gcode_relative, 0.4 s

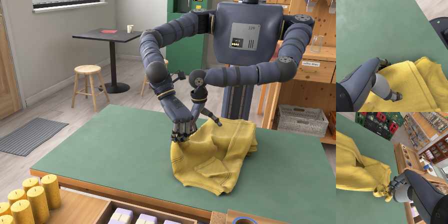R 680 -122 126, 0 0 -100, 44 90 -1, 0, tips 17 50 120, 22 59 127, 4 54 125, -13 49 122, -27 50 109. L 462 -62 51, -8 69 -72, -9 71 69, 80, tips 15 0 124, 21 -94 125, 4 -95 125, -13 -94 122, -28 -96 107. Base. Camera 1445 77 583, -86 -28 -43, -32 95 3

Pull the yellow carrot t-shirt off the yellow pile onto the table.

T2 G91 G1 X-9.5 Y-0.8 Z17.8 A0.0 B0.0 C0.0 S79.6
